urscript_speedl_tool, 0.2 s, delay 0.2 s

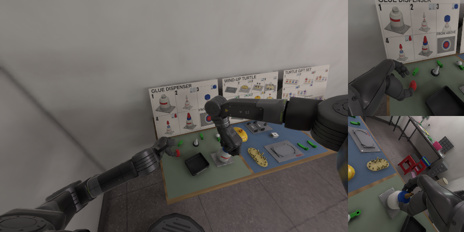R 243 483 301, -1 100 0, 65 0 -76, 30, tips 16 24 124, 24 69 125, 6 68 125, -10 42 56, -22 42 51. L -12 516 318, 55 81 18, 31 0 -95, 39, tips 15 -20 124, 24 -74 126, 6 -73 125, -10 -41 66, -22 -39 60. Base. Camera 581, -1 67 74, 100 1 0

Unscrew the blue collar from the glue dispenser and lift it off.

speedl(in_tool([0.000, 0.000, -0.002, 0.00, 0.00, -2.08]), a=5) # right
rq_move(216) # right
set_thumb([0.000, 0.000, 0.000]) # right
set_index([0.000, 0.000, 0.000]) # right
set_middle([0.000, 0.000, 0.000]) # right
set_ring([0.000, 0.000, 0.000]) # right
set_little([0.000, 0.000, 0.000]) # right
speedl(in_tool([0.000, 0.000, 0.000, 0.00, 0.00, 0.00]), a=5) # left
rq_move(151) # left
set_thumb([0.000, 0.000, 0.000]) # left
set_index([0.000, 0.000, 0.000]) # left
set_middle([0.000, 0.000, 0.000]) # left
set_ring([0.000, 0.000, 0.000]) # left
set_little([0.000, 0.000, 0.000]) # left
set_base([0.000, 0.000, 0.00])
